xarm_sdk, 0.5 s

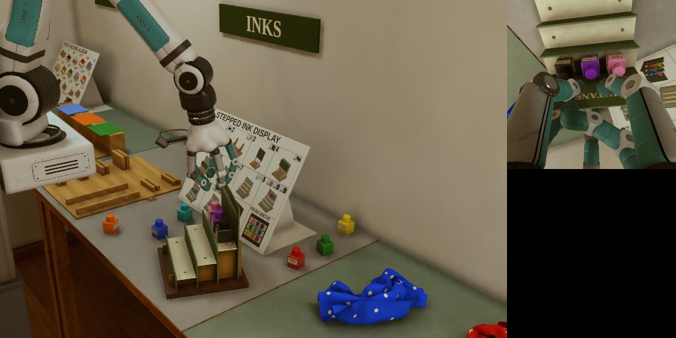R 383 -264 1093, 15 -5 -99, 98 17 14, 32, tips 0 -25 147, 23 -8 147, -12 -18 112, -15 21 147, -23 -7 147. Base. Camera -229 -1285 1617, 53 75 -38, 82 -58 0
arm.set_servo_cartesian([382.9, -264.0, 1092.6, 172.0, 4.0, 99.4])
arm.set_gripper_position(170)
arm.move_thumb(0.0, -24.6, 146.5)
arm.move_index(23.0, -7.7, 146.8)
arm.move_middle(-12.3, -17.5, 112.5)
arm.move_ring(-14.9, 20.6, 146.6)
arm.move_little(-23.1, -7.2, 146.5)
base.move(0.0, 0.0, 0.0)

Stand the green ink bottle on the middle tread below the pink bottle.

arm.set_servo_cartesian([439.5, -292.5, 1111.7, 172.3, 0.0, 73.5])
arm.set_gripper_position(172)
arm.move_thumb(0.0, -24.9, 146.3)
arm.move_index(23.4, -8.4, 146.8)
arm.move_middle(-13.2, -17.7, 102.7)
arm.move_ring(-14.9, 20.3, 146.5)
arm.move_little(-23.2, -7.4, 146.5)
base.move(-0.1, 0.2, 0.0)
